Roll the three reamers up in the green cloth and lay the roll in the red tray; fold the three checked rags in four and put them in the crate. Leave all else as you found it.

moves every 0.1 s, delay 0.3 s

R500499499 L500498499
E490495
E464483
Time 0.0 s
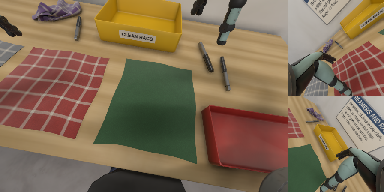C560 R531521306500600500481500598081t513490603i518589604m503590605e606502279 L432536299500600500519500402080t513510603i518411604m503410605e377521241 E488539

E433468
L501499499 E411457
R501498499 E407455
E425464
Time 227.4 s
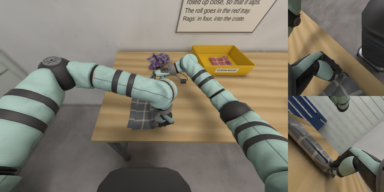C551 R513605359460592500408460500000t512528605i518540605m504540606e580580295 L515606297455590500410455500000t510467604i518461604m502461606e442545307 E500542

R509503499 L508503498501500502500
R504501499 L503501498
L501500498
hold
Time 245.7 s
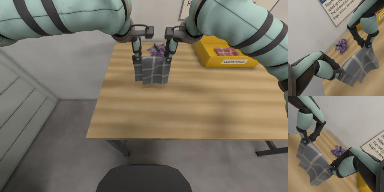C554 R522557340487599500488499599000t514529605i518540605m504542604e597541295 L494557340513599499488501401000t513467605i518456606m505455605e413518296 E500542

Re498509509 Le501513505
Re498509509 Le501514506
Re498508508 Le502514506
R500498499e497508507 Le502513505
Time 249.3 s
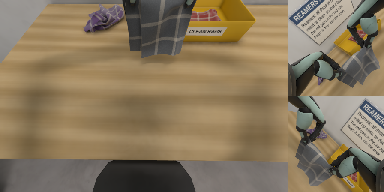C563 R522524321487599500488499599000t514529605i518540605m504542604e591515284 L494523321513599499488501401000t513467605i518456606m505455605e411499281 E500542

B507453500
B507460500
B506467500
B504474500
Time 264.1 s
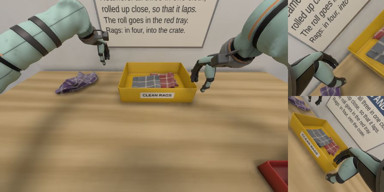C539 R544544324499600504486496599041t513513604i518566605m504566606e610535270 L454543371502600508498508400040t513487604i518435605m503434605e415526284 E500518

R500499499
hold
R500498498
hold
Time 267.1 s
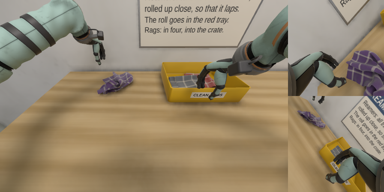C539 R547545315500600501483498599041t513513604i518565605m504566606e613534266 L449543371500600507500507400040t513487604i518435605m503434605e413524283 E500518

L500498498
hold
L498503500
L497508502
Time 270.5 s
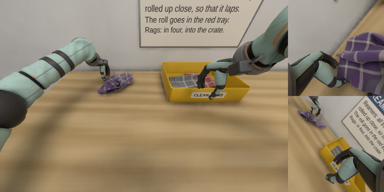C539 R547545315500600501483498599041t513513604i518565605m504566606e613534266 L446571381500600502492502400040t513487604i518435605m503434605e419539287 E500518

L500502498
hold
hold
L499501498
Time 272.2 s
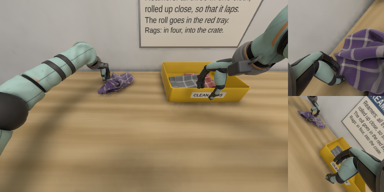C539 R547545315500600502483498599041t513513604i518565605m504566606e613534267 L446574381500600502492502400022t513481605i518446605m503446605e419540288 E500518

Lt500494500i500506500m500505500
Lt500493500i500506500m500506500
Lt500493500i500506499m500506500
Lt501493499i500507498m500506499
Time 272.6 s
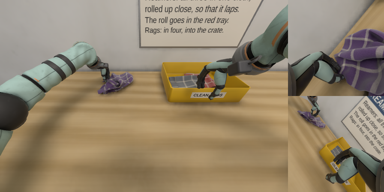C539 R547545315500600502483498599041t513513604i518565605m504566606e613534267 L446574381500600502492502400011t512476605i518452606m503453606e419540288 E500518

Lt501492499m500505499
Lt501495499i500502499m500502499
Lt502486496i499506498m500504498
Lt503476490i498514494m501508496
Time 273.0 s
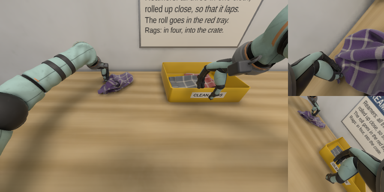C539 R547545315500600502483498599041t513513604i518566605m504566606e613534267 L446574381500600502492502400000t512471605i518459605m503459606e419540288 E500518

Lt504469485i498519490m501510494
Lm501510494
Li498518490
hold
hold
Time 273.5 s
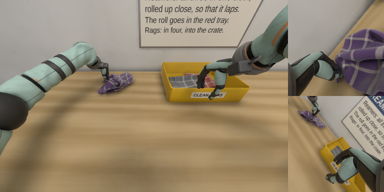C539 R547545315500600502483498599041t513513604i518565605m504566606e613534267 L446574381500600502492502400000t512470605i518460605m504460605e419540288 E500518

Lt506470485i498516491
hold
L500500498
L500496498
L499491499
L500487498
L500486497
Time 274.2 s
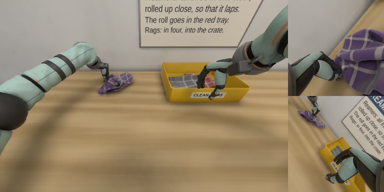C539 R547545315500600502483498599041t513513604i518565605m504566606e613534266 L446574381500600502492502400000t510468605i518462604m504460605e419540288 E500518

L499486498
L500489498
L501494498
L500497498
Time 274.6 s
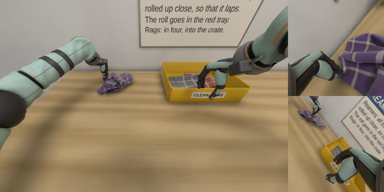C539 R547545315500600502483498599041t513513604i518566605m504566606e613534266 L446569381500600502492502400000t509467604i517464603m504460605e419538287 E500518

hold
hold
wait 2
L499499498
hold
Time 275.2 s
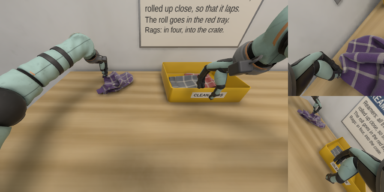C539 R547545315500600502483498599041t513513604i518565605m504566606e613534266 L446567381500600502492502400000t509467604i517464603m504460605e420537288 E500518

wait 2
L496497497500501500500
L492495497501502500500
L488494496501503500500
L486493495501504500500
L485493495501504499500
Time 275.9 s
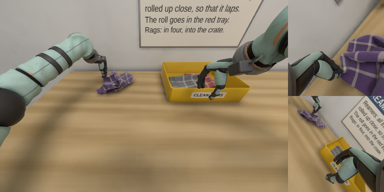C539 R547545315500600502483498599041t513513604i518565605m504566606e613534266 L445567381500600502491502400000t509467604i517464603m504460605e420537287 E500518

L485494495501504499500
L486495495501504500500
L486495494501504500500e493498497
L485495494502505500500
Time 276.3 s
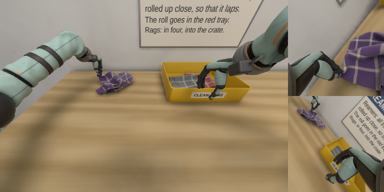C539 R547545315500600502483498599041t513513604i518565605m504566606e613534266 L439564380501600503485504401000t509467604i518464603m504460605e415537286 E500518

L485495494502506499500
L486496493501507499500
L486496493501507500500
L486496492501507499500
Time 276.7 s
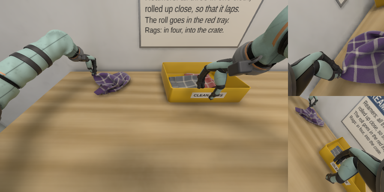C539 R547545315500600502483498599041t513513604i518565605m504566606e613534266 L432562378501600506478506403000t509467604i518464603m504460605e409536283 E500518

L486497491501507499500
L486497491502506500500
L486497492502506500500
L489498493501505499500i498514492
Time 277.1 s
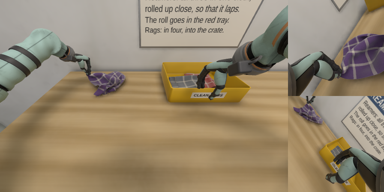C539 R547545315500600501483498599041t513513604i518565605m504566606e613534266 L427562376503600507469508405000t509467604i518464603m504460605e404538281 E500518

L492498494501504499500
hold
hold
hold
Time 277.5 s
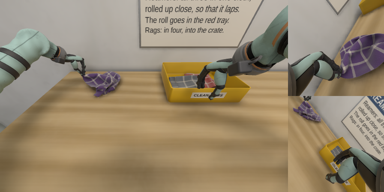C539 R547545315500600502483498599041t513513604i518565605m504566606e613534266 L421561373504599509461510409000t509467604i517463603m504460605e400539278 E500518

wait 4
L501498498
L502498498 B500501500
L504498499 B500503500
L505498499 B500505500
L505499498 B500506500
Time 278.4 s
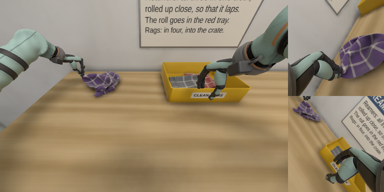C539 R547545315500600502483498599041t513513604i518565605m504566606e613534266 L420561373505599510459511409000t509467604i517463603m504460605e399539278 E500518

L506499498 B500507500
L508499499 B499508500
L510498499 B499509501
L511498498 B500510501
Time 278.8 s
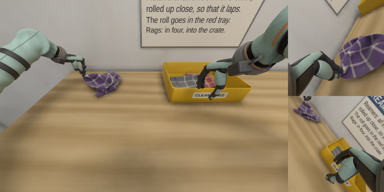C539 R547545315500600501483498599041t513513604i518566605m504566606e613534266 L422561373505599510459511409000t509467604i517463603m504460605e400539278 E500518

L511499498 B500512500
L512499499 B500513500
L513498499 B499513500
L514498499 B499514501
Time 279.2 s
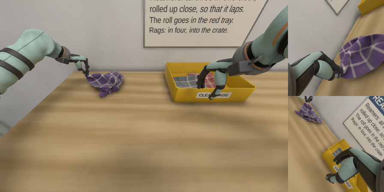C539 R547545315500600502483498599041t513513604i518565605m504566606e612534266 L426561373505599510459511409000t509467604i517463603m504460605e400539279 E500518

L516497498 B500515501
L515498499 B500515500
L516499500 B499516500
L517498499 B499517501
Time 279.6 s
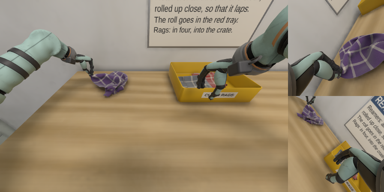C539 R547545315500600501483498599041t513513604i518566605m504566606e613534266 L432561373505599509459511409000t509467604i517463603m504460605e402539280 E500518

L516498498 B499516501
L515499499 B500516500
L517499499 B500516500
L517499500 B499516500
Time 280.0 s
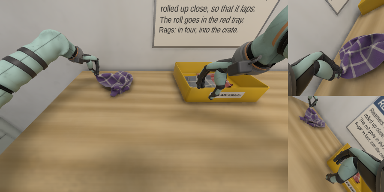C539 R547545315500600501483499599041t513513604i518565605m504566606e613534266 L439561374504599510459511409000t509467604i517463603m504460605e405539281 E500518

L515498499500501500500 B499516501
L515497498e511496505 B500515501
L514498498 B500515500
L514498499 B499514500
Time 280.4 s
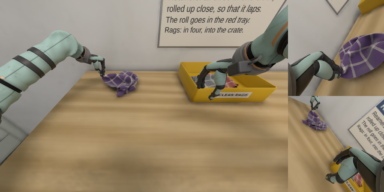C539 R547545315500600501483499599041t513513604i518565605m504566606e613534266 L447561374505599509459510409000t509467604i517463603m504460605e408539283 E500518

L513498499 B499513500
L513498498 B500512501
L511498499 B500511501
L509499500 B499510500
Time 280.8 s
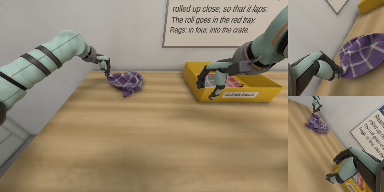C539 R547545315500600501483499599041t513513604i518565605m504566606e613534266 L453561374505599509458510410000t509467604i517463603m504460605e411537284 E500518

L509499499 B499509500
L508497497 B500508500
L506498498 B500506500
L505499499 B500505500
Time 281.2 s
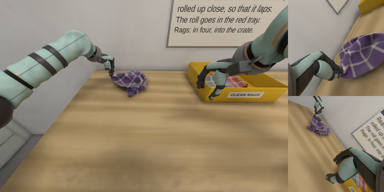C539 R547545315500600501483499599041t513513604i518565605m504566606e613534266 L458561374505599509458510410000t509467604i517463603m504460605e414537285 E500518

L504498499 B500504500
L502498498
L501498498
hold
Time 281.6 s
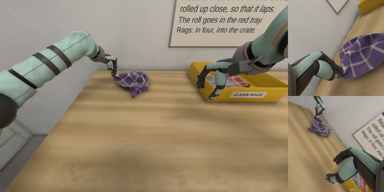C539 R547545315500600501483498599041t513513604i518565605m504566606e613534266 L461561374505599509458510410000t509467604i517463603m504460605e415537286 E500518

hold
hold
R498498499t500501500m500499500
R493498502500498500500i500499500
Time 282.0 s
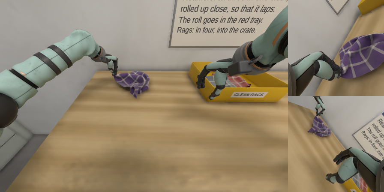C539 R547545315500600502483498599041t513513604i518566605m504566606e613534266 L462561375505599509458510410000t509467604i517463603m504460605e416537286 E500518

R486499505500496500500t500509499i500495499m500497499
R479500509501495500500t500502500i500498500m500497500
R476500511501494500500t500505500i500497500m500497500
R474500511501493500500t501513498i500491499m500494499
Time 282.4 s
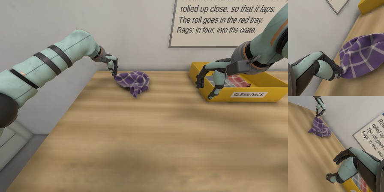C539 R545545316500600501482499598040t513513604i518565605m504566606e612534267 L462561375505599509458510410000t509467604i517463603m504460605e416537286 E500518

R474500511501493500500t500501500i500499500m500499500
R474502511501493501500t500496500
R475502511501493501500t499493501e476515517
R476502512501493500500
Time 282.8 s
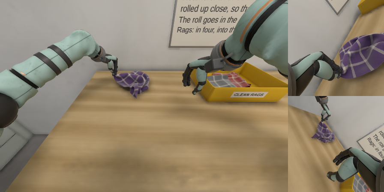C539 R535546321500600502473498596027t513521604i518560605m504561605e604536275 L462561374505599509458510410000t509467604i517463603m504460605e416537286 E500518

R475503512501493500500
R475503511501493501500
R476503511501493501500
R476504511501492500500
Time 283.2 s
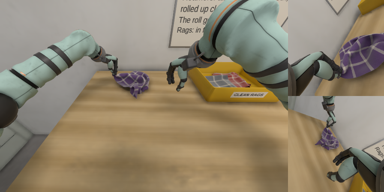C539 R524547327499600502462498593031t513518604i518561605m504562605e594540282 L462561375505599509458510410000t509467604i517463603m504460605e416537286 E500518

R476504511501492500500
R476505511500492500500
R476506512500491500500
R476507512501491500500
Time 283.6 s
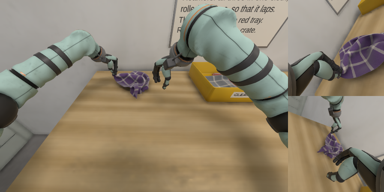C539 R513549332499600502452497588032t512517604i518561605m504562605e584543287 L462561374505599509458510410000t509467604i517463603m504460605e416537286 E500518

R477507511501491500500
R478508511500491500500
R478508511500492500500
R482507509501493501500
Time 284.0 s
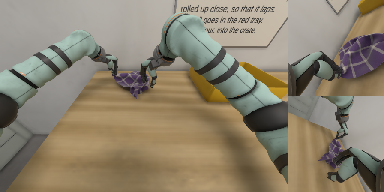C539 R502553338499600501441498580032t512517604i518561605m504562605e573546290 L462561374505599509458510410000t509467604i517463603m504460605e416537286 E500518

R488505506501495501500
R495501502
hold
hold
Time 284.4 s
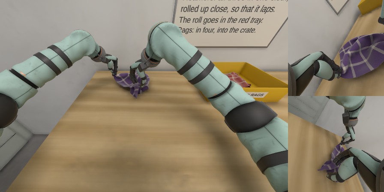C539 R493557343499600501431499572032t512517604i518561605m504562605e563548291 L462561374505599509458510410000t509467604i517463603m504460605e416537286 E500518

R501499499
R500499499500499500500t500498500i500502500m500502500
R500499499500496500500
R500499499500493500500
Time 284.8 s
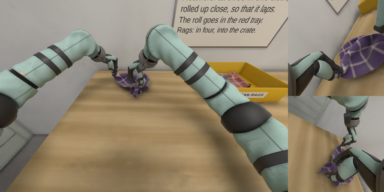C539 R491558344499600501430498571032t512517604i518561605m504562605e562549291 L462561374505599509458510410000t509467604i517463603m504460605e416537286 E500518

R499502499500490500500
R499504499500488500500
R499505499500487500500
R499506499500487500500
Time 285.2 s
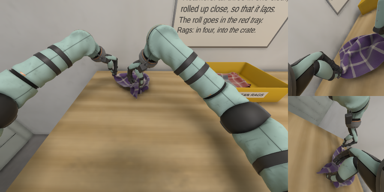C539 R491558344499600501425498567035t512516604i518563605m504563605e561549291 L462561374505599509458510410000t509467604i517463603m504460605e416537286 E500518

R498508499500487500500
R499509500501487501500
R500509500501487501500
R499510499500487500500
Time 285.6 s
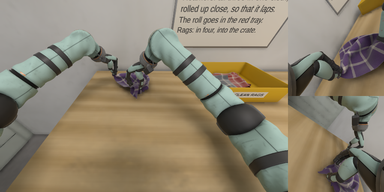C539 R490561345499600500414499551035t512516604i518563605m504564605e559551291 L462561374505599509458510410000t509467604i517463603m504460605e416537286 E500518

R499509499500490500500
R500507499500493500500
R501503499
hold
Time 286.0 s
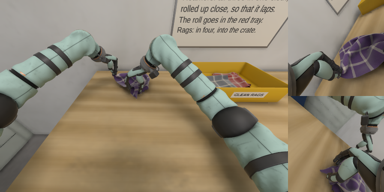C539 R489566345498600501405498532035t512516604i518563605m504564605e557554291 L462561374505599509458510410000t509467604i517463603m504460605e416537286 E500518

hold
hold
hold
R501499499
hold
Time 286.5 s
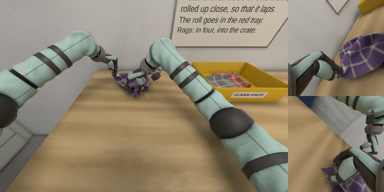C539 R489569345498600500404498526035t512516604i518563605m504564605e556554291 L462561374505599509458510410000t509467604i517463603m504460605e416537286 E500518

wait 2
R501500498
R502503498
R502505498
R502506498
R501506498
R501506498
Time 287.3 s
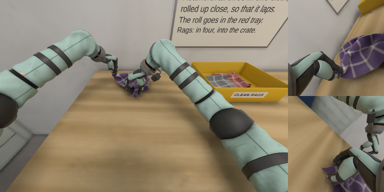C539 R489570345498600500404498526035t512516604i518563605m504564605e556555291 L462561374505599509458510410000t509467604i517463603m504460605e416537286 E500518

R501505498
R501503498
hold
hold
